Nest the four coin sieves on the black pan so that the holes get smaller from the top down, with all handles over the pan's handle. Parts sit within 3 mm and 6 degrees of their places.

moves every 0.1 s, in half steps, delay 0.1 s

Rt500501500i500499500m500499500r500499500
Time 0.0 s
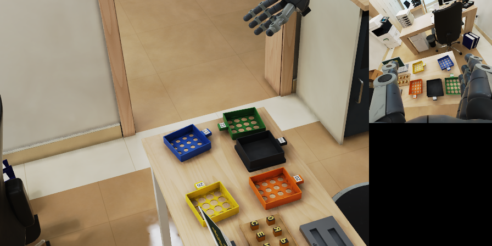C539 R548722641421549463480536591152t500408676i530590678m500590678r470590678e682638635

R493510500t500509500i500491500m500491500r500491500
R482524498503498498500t500503501i500499500m500499500r500499500
R465546495507498495500t500506502i500498501m500498501r500498501
R453566492508496494500t500502499i500496499m500496499r500496499
R445576492513494494500t500502499i500496500m500496500r500496500
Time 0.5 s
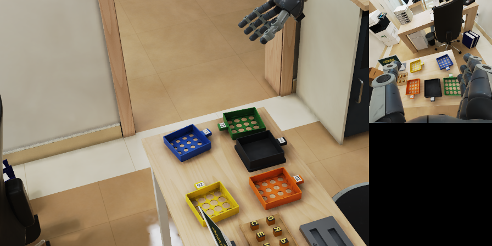C539 R543729641423552464479533592149t500414677i530586679m500586679r470586679e675638637

R444582493514494492500t500501498i500497499m500497499r500497499
R443582491515492490500t500502499i500498499m500498499r500498499
R443582491518490487500t500503501i500498500m500498500r500498500
R443582491519490489500t500502500
R443582491519490489500t500504501i500498501m500498501r500498501
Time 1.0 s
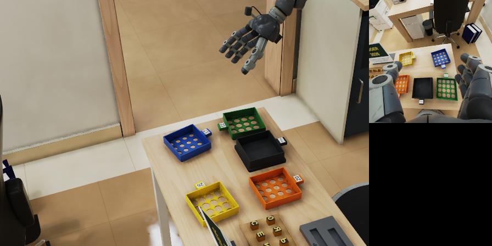C539 R527753638432565466473522594140t500417676i530580678m500580678r470580678e648642643

R441582493520490486500t500500499i500500499m500500499r500500499
R441582493520488486500i500500499m500500499r500500499
R441584493518488487500
R443582491518488487500i500501500m500501500r500501500
R443582491518486487500
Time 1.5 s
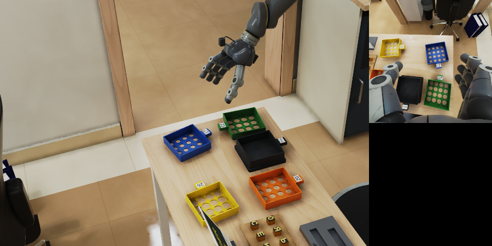C539 R511777636445578470464510593138t500418676i530579678m500579678r470579678e623654644

R441582490516488488500
R441584493515488490500
R441582493512488489500
R443580491510490490500
R445578492511492492500
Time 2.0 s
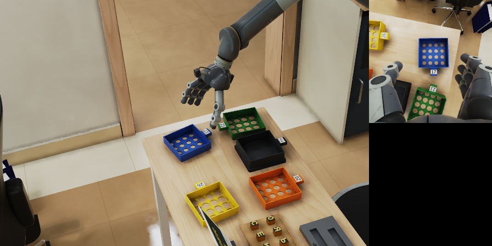C539 R495800634459588475453503588139t500418676i530580678m500580678r470580678e600674636

R457566491508494494500
R470548492
R483526497503500500500
R493510500501500502500
hold
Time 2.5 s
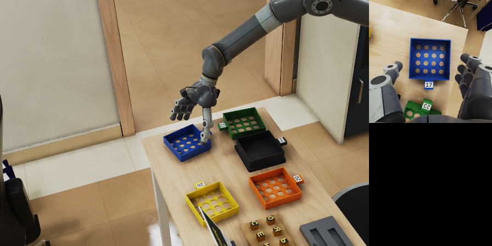C539 R486814632464591478449500586139t500418676i530580678m500580678r470580678e589692631

hold
R500502500
R496514498
R491526494
R487534492
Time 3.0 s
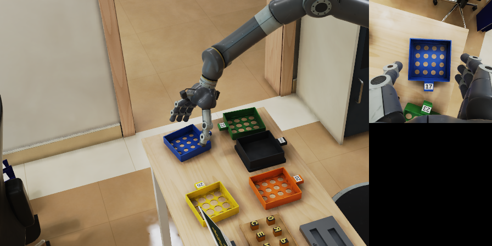C539 R485816632463590478449500586139t500418676i530580678m500580678r470580678e588693631

R486536490
R486532490
R488524494500498500500
R493514497
hold
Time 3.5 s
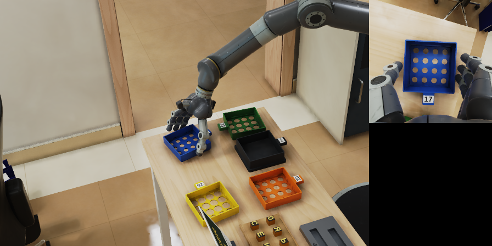C539 R482825630464591478448501586139t500418676i530580678m500580678r470580678e585702631

R500500500
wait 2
Rt500509500i500491500m500491500r500491500
Rt500503501i500498501m500498501r500498501
Rt500507502i500497501m500497501r500497501
Rt500497500i500495500m500495500r500495500
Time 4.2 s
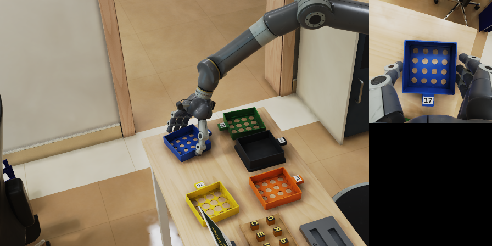C539 R481825630464590478448500586131t500422676i530576678m500576678r470576678e584703631

Ri500496500m500496500r500496500
Ri500496500m500496500r500496500
Rt500502500i500500499m500500499r500500499
Rt500509501i500497500m500497500r500497500
Rt500506500
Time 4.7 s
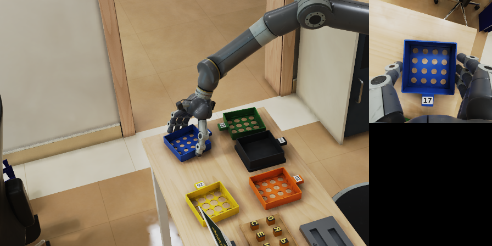C539 R481825630464590478448500586127t500421676i530571678m500572678r470571678e584703631

Rt500503500i500499500
Rt500507501i500495501m500495501r500495501
Rt500514502i500492501m500492501r500492501
R502496499t500515502m500491501r500492501
R502492499t500516502i500491501m500490501r500491501
R508476497500502500500r500490501
R521456495502504499500
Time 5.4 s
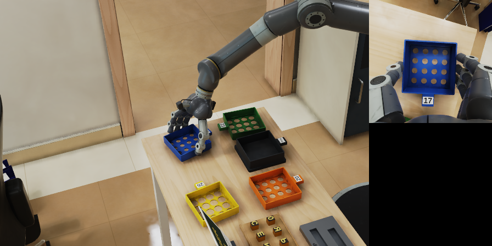C539 R482824630464590478448500586123t500424676i530570678m500570678r470570678e584702631

R546446489502506499500
R575452482502508499500
R593462479503508498500
R600472476503510498500
R603480476503512498500
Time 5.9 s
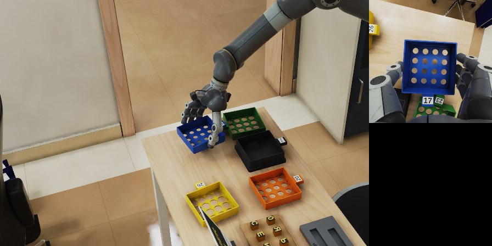C539 R497812626462591482454499589123t500424676i530569678m500570678r470570678e595682627

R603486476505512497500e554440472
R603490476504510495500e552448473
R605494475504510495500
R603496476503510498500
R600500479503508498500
